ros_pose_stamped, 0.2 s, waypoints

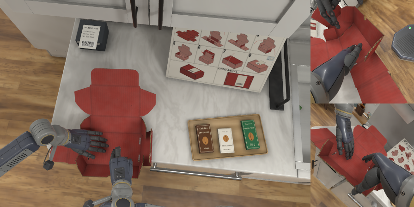R 432 -59 1004, 15 4 -99, 95 27 15, 96, tips 15 -12 123, 24 106 124, 6 106 125, -10 40 67, -21 39 60. L 496 119 931, 0 25 -97, -6 97 25, 29, tips 55 -104 74, 27 -144 97, 4 -153 102, -18 -145 97, -40 -123 85. Base. Camera 381 -195 1990, 30 3 -95, 11 -99 1
right_pose: {position: {x: 0.4324, y: -0.0594, z: 1.0036}, orientation: {x: 0.601, y: 0.796, z: 0.061, w: 0.047}}
right_gripper: {position: 0.0960}
right_thumb: {thumb_x: 0.0150, thumb_y: -0.0124, thumb_z: 0.1229}
right_index: {index_x: 0.0237, index_y: 0.1061, index_z: 0.1241}
right_middle: {middle_x: 0.0063, middle_y: 0.1064, middle_z: 0.1252}
right_ring: {ring_x: -0.0100, ring_y: 0.0403, ring_z: 0.0665}
right_little: {little_x: -0.0213, little_y: 0.0393, little_z: 0.0596}
left_pose: {position: {x: 0.4963, y: 0.1194, z: 0.9308}, orientation: {x: -0.030, y: 0.992, z: 0.126, w: 0.004}}
left_gripper: {position: 0.0295}
left_thumb: {thumb_x: 0.0552, thumb_y: -0.1039, thumb_z: 0.0740}
left_index: {index_x: 0.0269, index_y: -0.1437, index_z: 0.0967}
left_middle: {middle_x: 0.0044, middle_y: -0.1532, middle_z: 0.1017}
left_ring: {ring_x: -0.0178, ring_y: -0.1445, ring_z: 0.0970}
left_little: {little_x: -0.0403, little_y: -0.1233, little_z: 0.0846}
base: {forward: 0.0000, left: 0.0000, turn_left: 0.000}

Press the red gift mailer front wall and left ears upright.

right_pose: {position: {x: 0.4330, y: -0.0586, z: 0.9653}, orientation: {x: 0.599, y: 0.795, z: 0.076, w: 0.055}}
right_thumb: {thumb_x: 0.0152, thumb_y: -0.0118, thumb_z: 0.1229}
right_index: {index_x: 0.0238, index_y: 0.1062, index_z: 0.1245}
right_middle: {middle_x: 0.0065, middle_y: 0.1062, middle_z: 0.1254}
right_ring: {ring_x: -0.0100, ring_y: 0.0404, ring_z: 0.0663}
right_little: {little_x: -0.0210, little_y: 0.0388, little_z: 0.0600}
left_pose: {position: {x: 0.4941, y: 0.1245, z: 0.9230}, orientation: {x: -0.025, y: 0.987, z: 0.158, w: -0.004}}
left_gripper: {position: 0.0144}
left_thumb: {thumb_x: 0.0552, thumb_y: -0.1040, thumb_z: 0.0739}
left_index: {index_x: 0.0269, index_y: -0.1442, index_z: 0.0962}
left_middle: {middle_x: 0.0075, middle_y: -0.1344, middle_z: 0.1179}
left_ring: {ring_x: -0.0181, ring_y: -0.1448, ring_z: 0.0976}
left_little: {little_x: -0.0405, little_y: -0.1239, little_z: 0.0839}
